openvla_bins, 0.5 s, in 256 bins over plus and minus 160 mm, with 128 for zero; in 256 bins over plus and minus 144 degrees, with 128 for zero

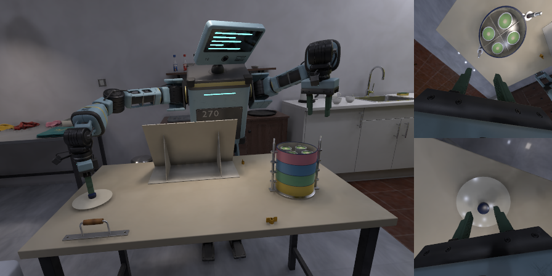R -462 195 855, 5 96 29, -55 -22 81, 47. L 413 -95 802, 16 92 37, -65 -18 73, 50. Base. Camera 1287, -5 -96 -29

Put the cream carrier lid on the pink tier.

129 149 135 128 128 128 110 128 128 128 128 128 128 117 128 128 128
